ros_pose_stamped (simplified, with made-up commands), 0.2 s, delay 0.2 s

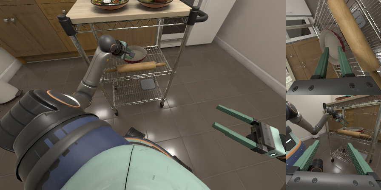R 341 -105 727, 5 100 -7, 98 -6 -18, 80. L 516 410 675, 74 13 -66, -65 -11 -75, 24. Camera 99 40 1030, 47 32 -83, 56 -83 0
right_pose: {position: {x: 0.3412, y: -0.1046, z: 0.7272}, orientation: {x: -0.574, y: -0.454, z: -0.448, w: 0.514}}
right_gripper: {position: 0.0800}
left_pose: {position: {x: 0.5158, y: 0.4103, z: 0.6748}, orientation: {x: -0.695, y: 0.588, z: -0.265, w: 0.318}}
left_gripper: {position: 0.0242}

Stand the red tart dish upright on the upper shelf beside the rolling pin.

right_pose: {position: {x: 0.3411, y: -0.1047, z: 0.7273}, orientation: {x: -0.574, y: -0.454, z: -0.448, w: 0.514}}
left_pose: {position: {x: 0.4716, y: 0.3524, z: 0.6679}, orientation: {x: -0.675, y: 0.613, z: -0.293, w: 0.288}}
left_gripper: {position: 0.0431}
